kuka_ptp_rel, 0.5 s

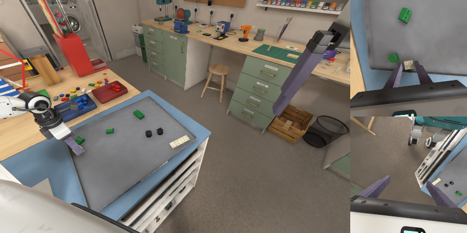R joints 109 36 -73 98 -69 115 -111, 410 -163 1188, 0 0 -100, 0 100 0, 128. L joints 58 95 -85 99 -92 64 -13, 314 552 834, 0 0 -100, -30 -95 0, 45. Torso joints 397. Base. Head 20 45. Camera 147 28 1369, 66 24 -71, 34 -94 0

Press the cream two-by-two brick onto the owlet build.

L: PTP_REL {A1 -0.69, A2 -0.77, A3 -0.58, A4 -0.83, A5 -0.16, A6 -1.18, A7 -0.01}
L: GRIP(5.4)
